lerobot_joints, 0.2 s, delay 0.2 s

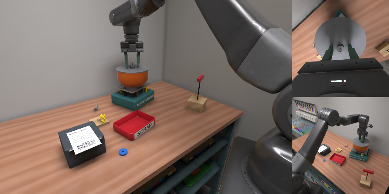R joints 19 59 41 0 80 27, 692 -287 209, 0 0 -100, -72 -70 0, 47. Torso joints 503. Base. Camera 183 348 402, 50 -76 -42, -83 -56 0
{"j1.pos": 19.0, "j2.pos": 59.2, "j3.pos": 40.9, "j4.pos": 0.1, "j5.pos": 80.1, "j6.pos": 26.6, "grip.pos": 43, "t1.pos": 503.5, "forward.pos": 0.0, "left.pos": 0.0, "turn_left.pos": 0.0}

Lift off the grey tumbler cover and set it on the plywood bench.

{"j1.pos": 19.1, "j2.pos": 59.2, "j3.pos": 41.0, "j4.pos": 0.1, "j5.pos": 79.8, "j6.pos": 26.6, "grip.pos": 7, "t1.pos": 503.4, "forward.pos": -0.1, "left.pos": 0.1, "turn_left.pos": 0.0}
